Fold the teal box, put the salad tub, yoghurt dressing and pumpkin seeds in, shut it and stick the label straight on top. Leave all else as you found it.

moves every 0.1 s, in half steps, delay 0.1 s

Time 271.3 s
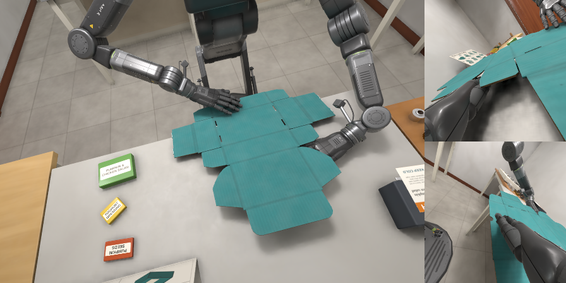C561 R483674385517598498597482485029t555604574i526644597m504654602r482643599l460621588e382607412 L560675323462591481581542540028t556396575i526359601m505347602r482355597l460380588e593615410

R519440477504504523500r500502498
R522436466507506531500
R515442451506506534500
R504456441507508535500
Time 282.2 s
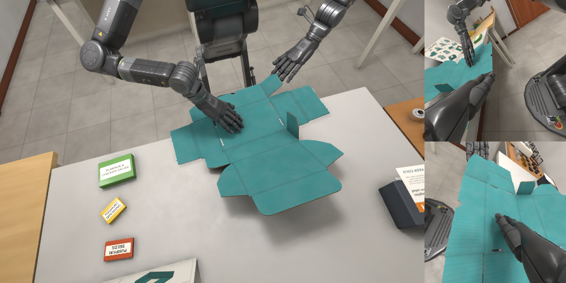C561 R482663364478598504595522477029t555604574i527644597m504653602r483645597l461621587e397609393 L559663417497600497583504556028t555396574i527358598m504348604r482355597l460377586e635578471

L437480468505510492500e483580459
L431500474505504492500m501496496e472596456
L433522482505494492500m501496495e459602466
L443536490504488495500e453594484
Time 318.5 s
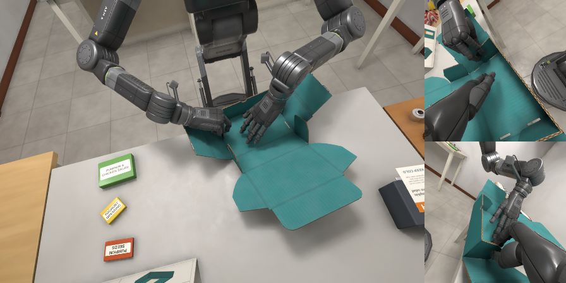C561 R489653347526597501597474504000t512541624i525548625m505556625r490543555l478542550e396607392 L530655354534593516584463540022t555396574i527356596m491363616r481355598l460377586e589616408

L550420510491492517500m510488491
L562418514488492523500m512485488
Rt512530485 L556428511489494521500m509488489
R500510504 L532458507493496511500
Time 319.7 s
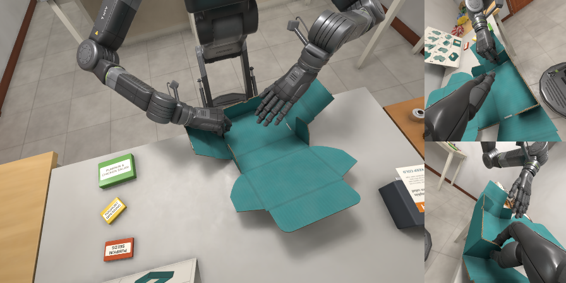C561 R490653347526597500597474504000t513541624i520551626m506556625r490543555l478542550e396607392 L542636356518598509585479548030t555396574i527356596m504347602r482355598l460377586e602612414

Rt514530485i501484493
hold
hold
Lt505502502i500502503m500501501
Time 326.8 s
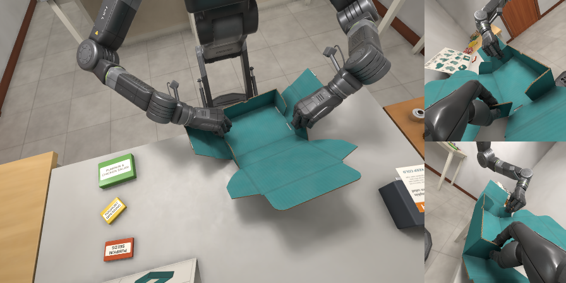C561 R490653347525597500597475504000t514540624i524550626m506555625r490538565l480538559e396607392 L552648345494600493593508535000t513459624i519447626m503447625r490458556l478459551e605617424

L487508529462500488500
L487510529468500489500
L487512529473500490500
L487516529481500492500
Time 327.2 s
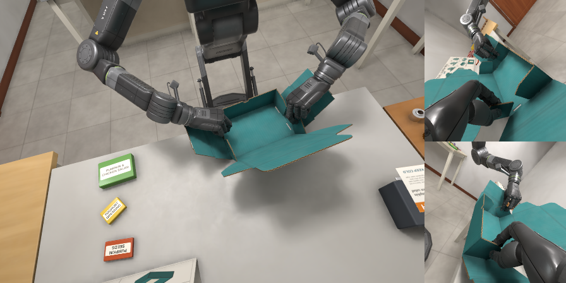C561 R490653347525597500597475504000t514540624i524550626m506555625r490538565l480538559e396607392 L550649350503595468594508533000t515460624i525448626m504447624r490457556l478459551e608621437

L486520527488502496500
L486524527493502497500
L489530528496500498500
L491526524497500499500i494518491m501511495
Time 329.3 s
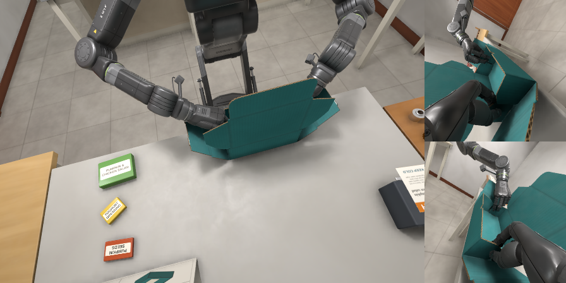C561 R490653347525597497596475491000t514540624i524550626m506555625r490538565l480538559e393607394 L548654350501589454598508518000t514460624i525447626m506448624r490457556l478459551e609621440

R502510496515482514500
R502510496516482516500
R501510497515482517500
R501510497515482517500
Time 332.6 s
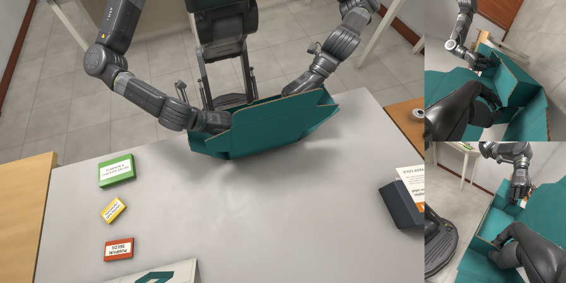C561 R490653346501599517599496513000t516540624i524551626m505552622r491533573l481534567e407605380 L547644352501589455598508518007t515464625i524442626m506442625r490457556l478459551e612618438

Rr500498503l501499503 L499444517515500502500i500493500r500500504
Rr499499504 L504458514525500506500r500500504l500500503
Rr499500505l501500503 L508466514530498508500r500500502l500500502
L510470513536498509500r500500502
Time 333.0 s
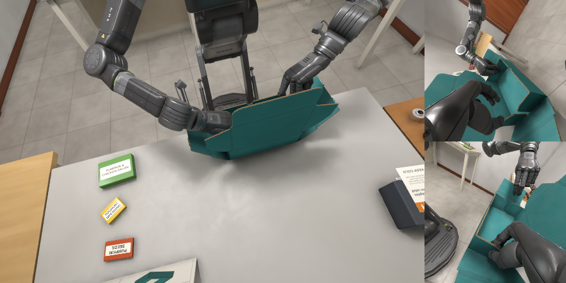C561 R490653346502599517599496513000t516540624i524551626m505552622r492529576l481532570e407605380 L547632356499593464598508519030t515476624i523431626m506431625r490459563l478460557e614613434

L508472514536498509500
R498510501r500503501 L510474513537500508500r500500502l501500501
Rr500504500 L510476513535500507500r500501501
Rr499505501 L505484509521500504500r500501501l501500501
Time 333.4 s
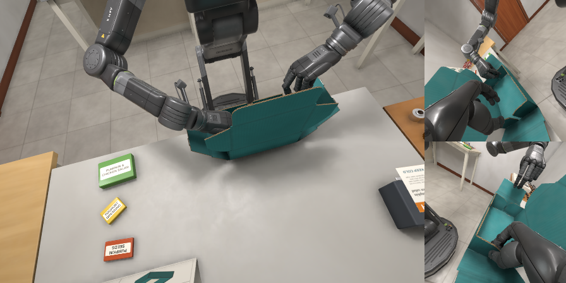C561 R490653347502599516599496513000t516540624i524551626m505552622r491529577l481532572e406605381 L549627360493599488597509522031t515476625i523431626m506430625r490459565l478461558e614609428

L502494503508498502500r500501501
Rr499502504
Rr499500505 L499500498500500500500
hold
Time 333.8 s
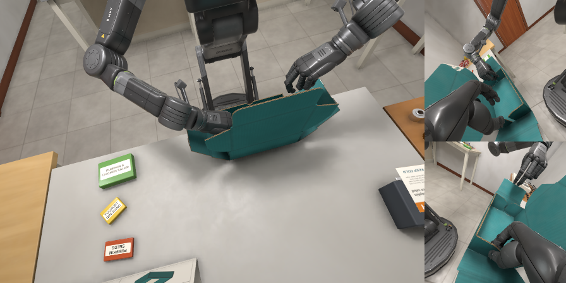C561 R490653346502599516599496513000t516540624i524551626m505552622r491533576l481533572e406605381 L550625362491600498597509524031t515476625i523431626m506430625r490460566l479461559e614608426

Lt500503501i500495501m500498501r500500501
Lt500514502i500483502m500489502r500502512l501502505
Lt500527501i499475501m499479503r498488541l501501525
Lt501529498i498470497m498473501r497459553l497477546
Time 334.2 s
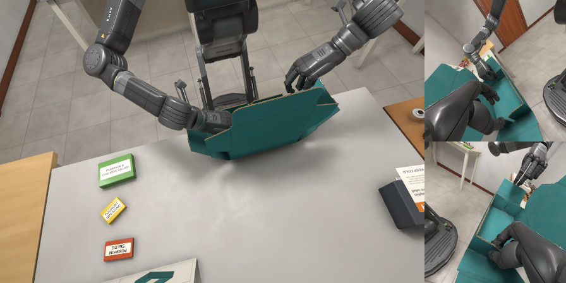C561 R490653346502599516599496513000t516540624i524551626m505552622r490531578l481532572e406605381 L550625362491600498597509523039t514480626i523425627m506427626r490461569l479461560e614608426

Lt501523496m498474498r497436541l491444540
Lr499445516l491440520
Li499496499m499491498r501473502l496457498
Lr501488498l500481493
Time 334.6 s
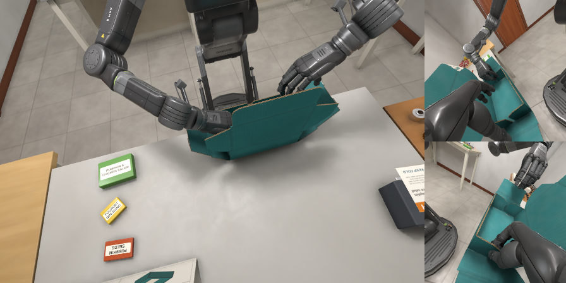C561 R490653346502599516599496513000t516540624i524551626m505552622r490531578l481532572e406605381 L550625362491600498597509523096t515510624i522396624m504397626r487405623l472415609e614608426

Lm500499500r500495499l501492496
hold
hold
R498510501508500502500 L528498504t500492502i500506502m500502500r500502500l500502501
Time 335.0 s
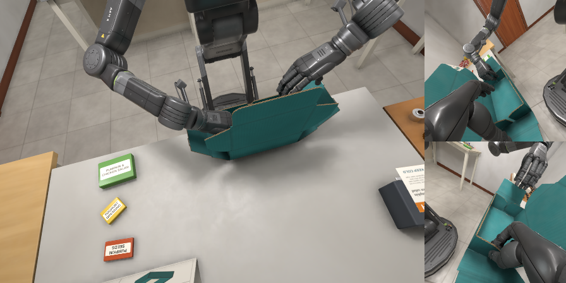C561 R490653346502599516599496513000t516540624i524551626m505552622r490531578l481532572e406605381 L550625362491600498597509523096t515512623i521394624m504394625r487394622l472396603e614608426

R497510499511500503500 L557498506t500486502i500512502m500508500r500508500l500506503
R497510499512500504500 L572498508t500483501i500516501m500512500r500512500l500508504
R499512498512502504500r501499500l502500500 L571500509t500488500m500512500r500511500
Rr501498500 L570500507t500490499i500509499m500512500r500511500l500505502
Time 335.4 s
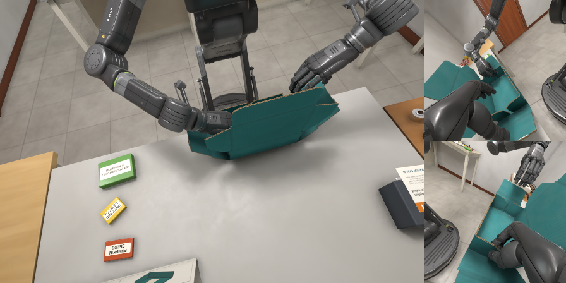C561 R490653347501598519599497514000t516539624i524551626m505552622r490531578l481532572e407605380 L559625363491600498597509523081t515500625i521406626m504401625r487401622l472401605e618606431

Rr502498500l502500500 L569500506t499488500i500510500m500512500r500512500l501507503
Rl502500502 L569498506t500493500i500512500m500512500r500511500l501512503
Rr500500502l501501503 L570500507t500494500i500505500m500511500r500511500
Rr498502502l500502504 L563508509t500497500i500504500m500505500r500505500
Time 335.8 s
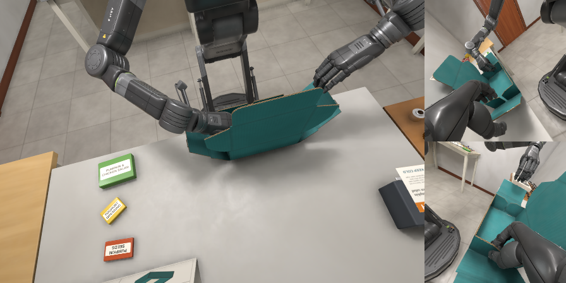C561 R491653346501598521599497513000t516539624i524551626m505551622r493529577l482531571e408605379 L574625365491600497597509523054t515486624i521419625m504416625r488415622l473410609e623603437

L556520508t500501500i500501500m500499500r500504500l500504500
L545536506t500493499i500506499m500501499l500504500
L534552506t500499500i500501500m500502500l499500500
L514562501t500495500i500503500l500502500
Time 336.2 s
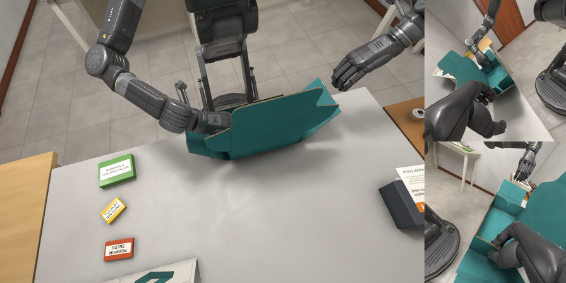C561 R490653346501598520599497513000t516539624i524551626m505551622r491530578l482532572e408605379 L586629367491600498597509523048t515484624i521423625m504420625r488422622l473419610e626601443

L499562498t500502501i500498501
L493540497t500501500i500499500
hold
Rr500501500l501500500 Lt500501500
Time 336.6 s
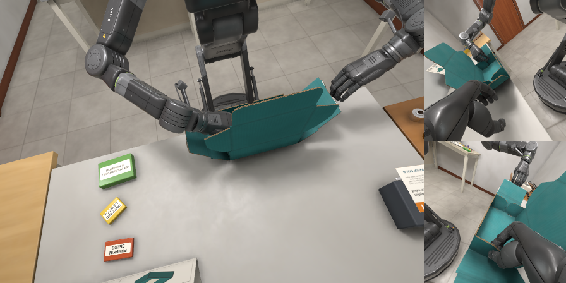C561 R490653346501598520599497513000t516539624i524551626m505551622r491530578l482532572e408605379 L587640367491600498597509523044t515482625i521424626m504423625r488422622l473421610e624604445

Rr500501499l501500499
hold
Rr499502500
Rr498502501l501501502 L498500497
Rr498502503l501501504 L497500495
hold
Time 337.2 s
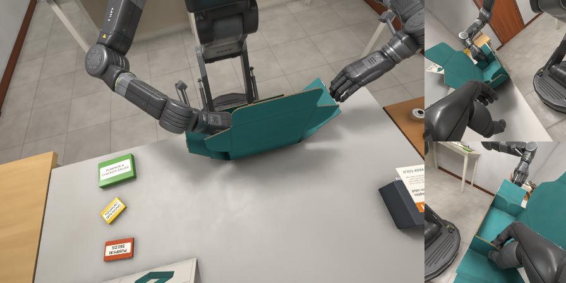C561 R491653346500598521599497513000t516539624i524551626m505551622r491531576l482532571e408605379 L587640367491600498597509523045t515483624i521423625m504423625r488422622l473421610e624604445

L498498497
hold
Rr501499500l501500500
L490494492
Rr502499499 L475482478502502499500
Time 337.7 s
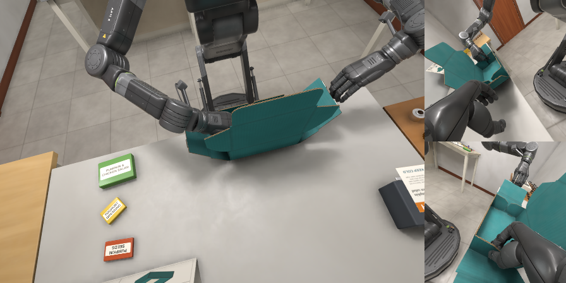C561 R491653346500598520599497513000t516539624i524551626m505551622r491531578l481532572e408605379 L587640367491600498597509523045t515483624i521423625m504423625r488422622l473421610e624604445

L460470473500504493500
Rr500501500l501502502 L452464475502504485500
Rr498502501 L448466482504502479500
R496512500505500501500 L445468486505500478500
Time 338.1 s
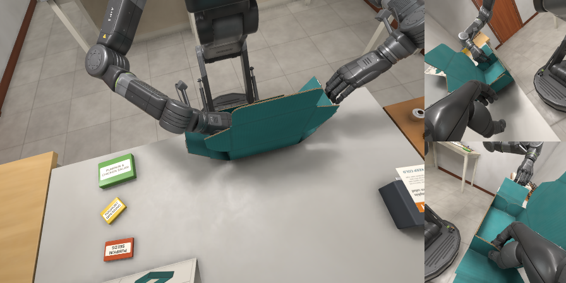C561 R491653346500598521599497513000t516539624i524551626m505551622r493529577l482532571e408605379 L581635362496600499598504521045t515483624i521423625m504423625r488422622l473421610e622604437

L443470487505500478500
Rr499500502l500500502 L441474487505500481500
Rl500499503 L441478487505500481500
Rr498500503 L441482487505500481500
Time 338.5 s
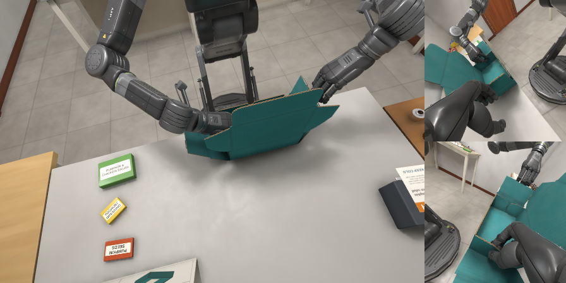C561 R491653346501598521599497513000t516539624i524551626m505551622r491530577l482532571e408605379 L570629360512599502597488521045t515483624i521423625m504423625r488422622l473421610e618603426

Rl501500503 L440484485503500482500
Rr499502502 L438488486503500486500
Rr500503502l502502502 L441494487
L443500487499500503500
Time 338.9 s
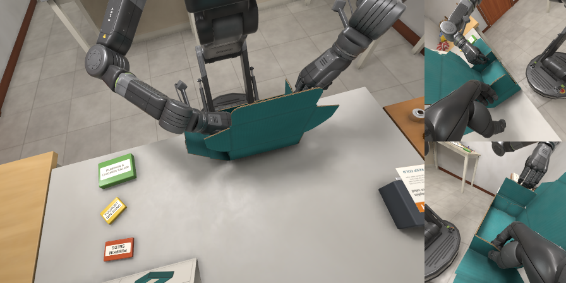C561 R491653346501598521599497513000t516539624i524551626m505551622r490529578l481531573e408605379 L558626357524597505595475521045t515483624i521423625m504423625r488422622l473421610e611602414

L453508488496500512500
L467514492495500522500
L481522495493500532500m499498500
L488526496492500537500m499497500
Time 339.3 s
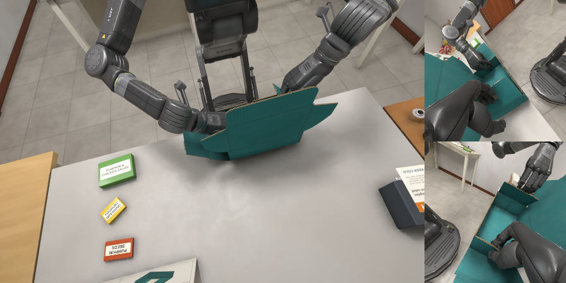C561 R490653346501598520599496513000t516539624i524550626m505551622r491531578l482532573e408604379 L548627355518598503596482521044t515483624i521423625m504425625r488422622l473421610e606605412

L493532497492500537500
L496538498492500537500m500496501
L496542498491500540500
L499538498491500540500
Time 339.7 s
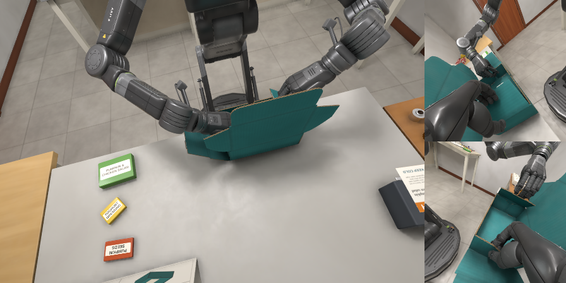C561 R491653346501598520599497513000t516539624i524551626m505551622r491531579l482532573e408605379 L545634354491600498597509521044t515483624i521425625m503424625r488422622l473421610e607613421

L504534500492500537500i500498500
L507532500492502537500
L504530500495500526500
L499526498499500505500i500501500m501501500
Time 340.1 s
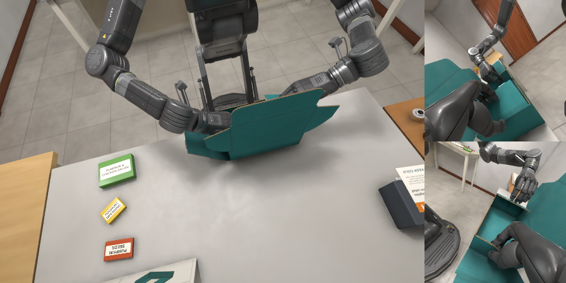C561 R491653346501598520599497513000t516539624i524551626m505551622r491531579l482532573e408605379 L545640354463593492590538520047t515483624i521423625m504421626r488422622l473421610e606620431

L493522497503500486500i500501500m501502500
L491520496506500471500m501503499
L489516497508500463500m500504499
L490514499509500460500
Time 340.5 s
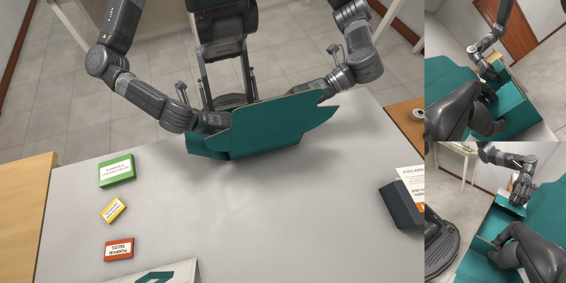C561 R491653346501598521599497513000t516539624i524551626m505551622r491531579l482532573e408604379 L544645354468594492592533520047t515484625i521423625m504420626r488422622l473421610e605621431

L492512498510500462500m500504500
L492510498510500462500
L491510496510500462500
L493510497508500463500
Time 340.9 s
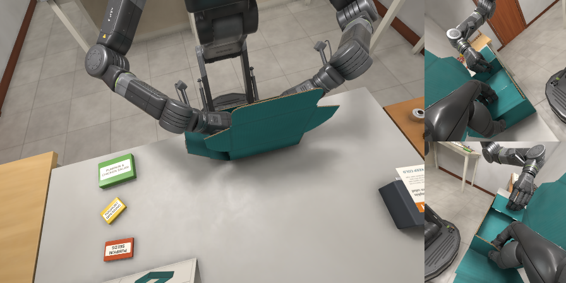C561 R491653346501598521599497513000t516539624i524551626m505551622r491531579l482532573e408604379 L543648354495600498597505522045t515484625i521423625m504424625r488422622l473421610e604617423

L495516496508500470500
L498526492505500478500m500499501
L499536491503500489500
L503542489m500498501
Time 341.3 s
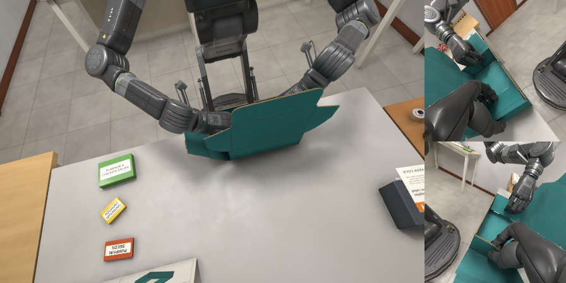C561 R491653346501598521599497513000t516539624i524551626m505551622r491531579l482532573e408604379 L543651353517599504596483521045t515484625i521423625m504425625r488422622l473421610e601615416

L502536492
L501520495t500499500
hold
Lt500498500
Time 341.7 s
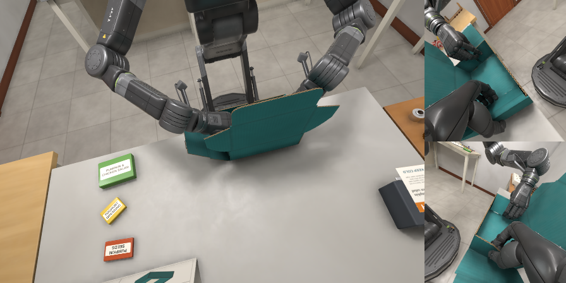C561 R491653346501598521599497513000t516539624i524551626m505551622r491531579l482532573e408605379 L543657352518598504596482521046t515484625i521423625m504423626r488422622l473421610e599616416

hold
L502500499t501488498i500505500m500504499r500506500l500503500
L504502495t502476495i500512498m500507498l500506500
L508504493t503467491i500517497m500511497
L506502494499502503500t502470491
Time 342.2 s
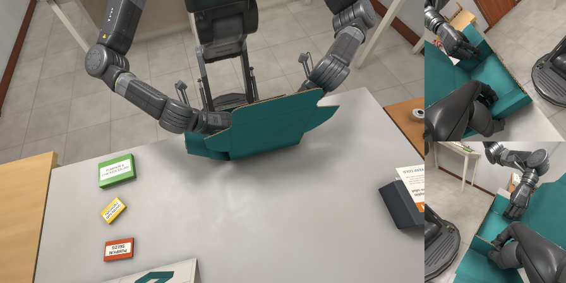C561 R491653346501598520599497513000t516539624i524550626m505551622r491531579l482532573e408604379 L544658352518598504596481521035t516478624i521429625m504427625r488427622l473425610e599616416

L501504495t501472491i500514497m500508499r500505500l500505500
R498514504 L501504495i499514497m500507499r500506500l500505500
L503506493499500503500i499515496m500508498r500506500l500505500
L507508491t501474491i499515496m500509498r500504500l500504500
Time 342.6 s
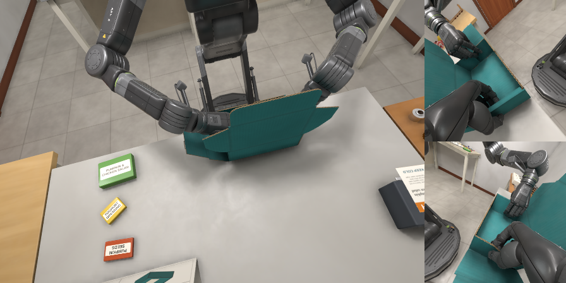C561 R490653346501598520599497513000t516539625i524550626m505551622r491531579l482532573e408604379 L546658351517599503596483520023t516471623i521433624m504432624r488432622l473430610e600616416

L508508493499500505500t501473491i500515496r500505498l500503500
L509508495497500511500t501474491m500508498r500505498
Rr500498497l501500498 L507508496498500515500t501474490i499515495m500508497r500505498l500503499
Rr500498496l500499497 L505506497496500516500i499515495m500508498r500503500l500503499
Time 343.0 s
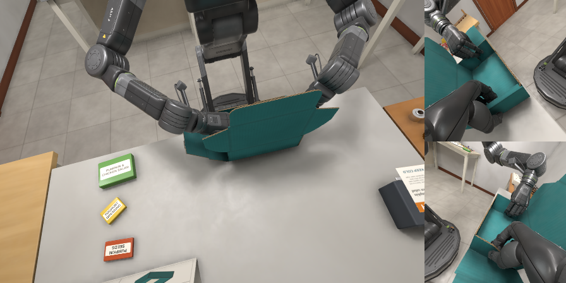C561 R490653346501598521599497513000t516539625i524550626m505551621r491531579l482532573e408604379 L547658351511599502597489520015t516466622i521437624m504436624r487436621l473434610e601616418

Rr500497494l500499497 L505506497496500516500l500503500
L502504499497500518500t501479492m500507498r501503500l500502500
Rr500500499l501501502 L500502500497500518500i499511496m500505499l500503500
Rr500502502l501502506 L501502502497500518500i499512496r500502499
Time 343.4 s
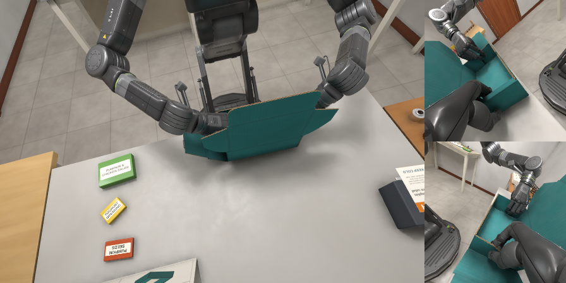C561 R490653346500598521599497513000t516539625i524550626m505551621r491528574l481531569e408605379 L548659350499600500598501520004t516460621i521441623m504440623r488439621l472437609e603617422

L500502500497500514500t501482493i499513495m500507498r500503499l500502500
L500504500i500514495m500508497
Rr499502503l501501502
Rr498502504l501502502 Ll501502499
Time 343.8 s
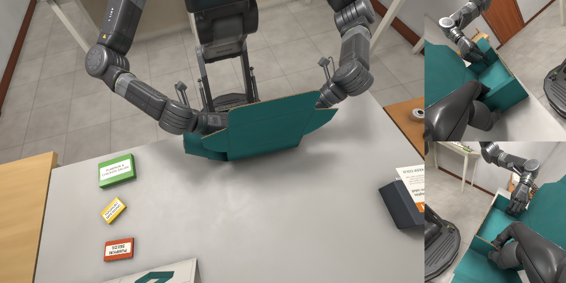C561 R490653346500598521599497513000t516539625i524550626m505551621r492530577l482532572e408604379 L548659351492600498598508520004t515460621i520441624m504440624r488439621l472438609e603619424

Rl502502503
L496504498501500497500t500488496i500508497m501506497
Rl502500502 L494504494502500492500t500493498i500506498m501505498r500501500l500501500
Rr499501499l501499501 L492506491502502485500t499496500i500504499m501504499
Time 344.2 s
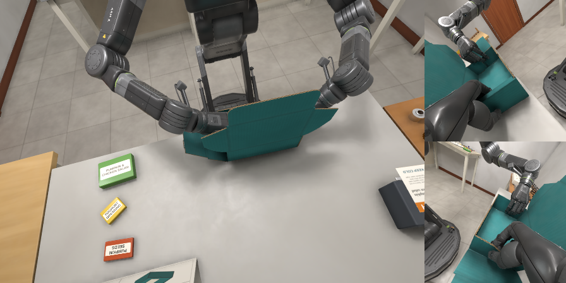C561 R490653346500598521599497513000t516539625i524550626m505551621r490531580l482533573e408604379 L548659350493600498598507520004t515461621i521442624m504441624r488440621l473439609e603619424

L491506489503502482500t499497500m500503499l500499500
L491506489503502482500t500497499i500502499m500501499l500500501
L491506489504502484500t500494499i500502500m500501500
L492502491503502486500i500501500
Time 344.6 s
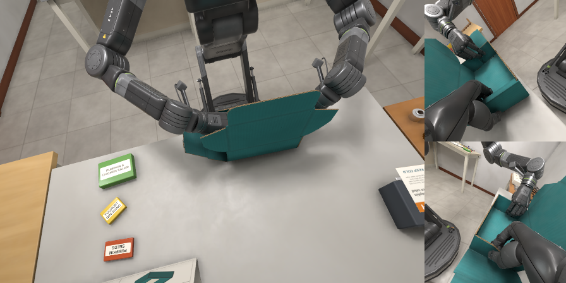C561 R490653346500598521599497513000t516539625i524550626m505551621r490531579l481532572e408604379 L547660349506600501598494518007t515465623i521444623m504443623r488440621l472439609e601617419

Lt500494499i500500501l500502499
Lr500499500
hold
Lt500493498i500501499m500501500
Lt501486495i499505498m500503499
Lt502476490i499510496m500505498r500502500
L496500498499500505500t503471488i499512496m500506498
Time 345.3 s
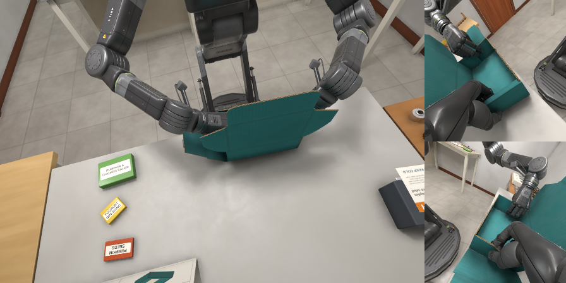C561 R491653346500598521599497513000t516539625i524550626m505551621r490531579l482532572e408604379 L547660348511599502598489518006t515465624i521444624m504443624r488439621l473441609e600616417

L499498498497500514500t503472488m500506498
L500498500495500522500m500507498r500502499
L502498499495500526500i500512495m500507497r500502499
L503498501495500526500m501508496
